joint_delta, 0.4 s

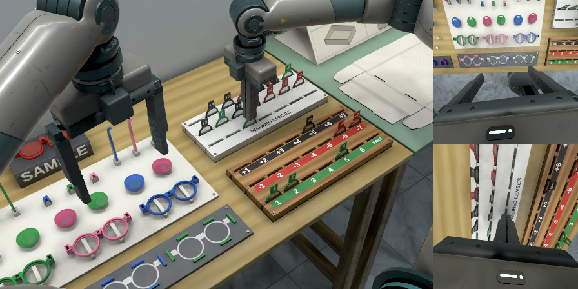R joints 89 31 -88 91 -91 92 -23, 654 -156 38, 0 0 -100, -99 11 0, 2. L joints 115 48 -87 111 114 -103 67, 511 247 263, 0 0 -100, 0 -100 0, 128. Torso joints 604. Base. Camera 49 437 771, 56 -45 -70, -66 -75 -5

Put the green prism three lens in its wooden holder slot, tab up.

R540506521526538540522498 L500500500501500500500500 B500500500
